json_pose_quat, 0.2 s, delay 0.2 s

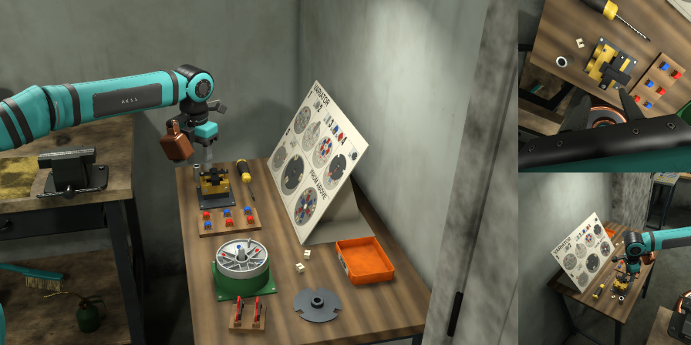R 525 453 122, 0 0 -100, 84 -54 0, 50. Camera 748 -791 826, -4 86 -51, 100 4 -2
{"arm": {"position": [0.525, 0.453, 0.122], "rotation": [0.000, 0.878, 0.479, -0.001], "gripper": 0.050}}

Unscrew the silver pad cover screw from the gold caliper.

{"arm": {"position": [0.527, 0.456, 0.112], "gripper": 0.018}}
